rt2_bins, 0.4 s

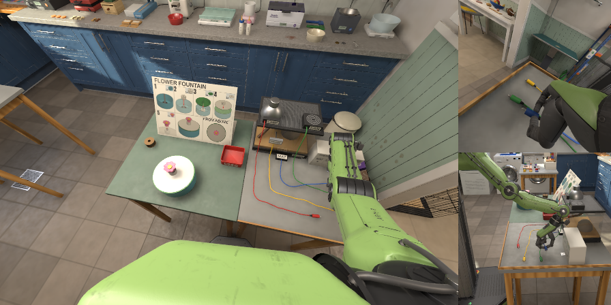R 445 -430 31, 4 -14 -99, -100 -1 -4, 2, tips 18 34 106, 19 57 108, 6 45 63, -10 43 56. Base. Camera 120 6 744, 54 5 -84, 10 -100 0

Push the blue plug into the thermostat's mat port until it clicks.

0 99 130 116 110 124 130 255 128 128 128 128 128 128 128 128 128 128 128 128 128 128 128
